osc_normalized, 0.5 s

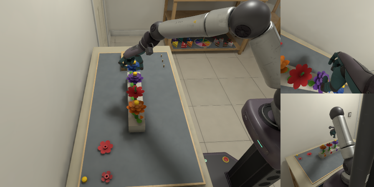R 619 -318 230, 2 2 -100, 98 -20 1, 26, tips 16 18 107, 16 75 108, 7 43 74, -10 40 66, -22 39 60. Base. Camera 630 415 819, -5 -69 -72, -100 6 2

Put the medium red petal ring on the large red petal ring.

[0.286, 0.690, -0.125, 0.070, -0.069, -0.099, 0.48, 0.000, 0.000, 0.000, 0.000, 0.000, 0.000, 0.000, 0.000, 0.000, 0.000, 0.000, 0.000, 0.000, 0.000, 0.000, 0.000, 0.000, 0.000]
